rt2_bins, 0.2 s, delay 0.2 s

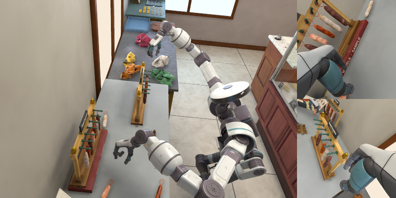R 655 -604 344, 1 0 -100, 77 64 0, 37, tips 22 29 153, 30 87 155, 6 86 154. L 802 332 116, 15 32 -94, -90 43 1, 31, tips 21 -22 153, 22 -94 155, 9 -54 92. Base. Camera 685 1245 1332, -1 -78 -62, -100 -5 8

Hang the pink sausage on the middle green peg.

0 128 128 128 128 128 128 176 128 128 128 128 128 128 128 128 128 141 161 125 110 134 139 189 128 128 128 128 128 128 128 128 128 128 128 128
